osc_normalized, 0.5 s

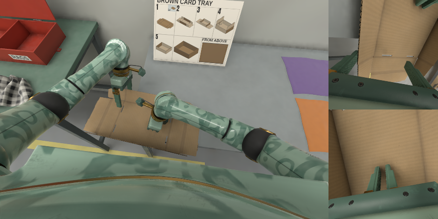R 338 96 797, 0 34 -94, 100 -7 -2, 13. L 441 233 839, -36 4 -93, -93 10 36, 110. Base. Head 7 63. Camera 113 7 1400, 45 5 -89, 12 -99 0

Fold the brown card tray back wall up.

[0.000, 0.000, 0.000, 0.000, 0.000, 0.000, 0.77, -0.157, 0.014, 0.108, 0.000, 0.000, 0.000, -0.97, 0.000, 0.000, 0.000, 0.000, 0.000]
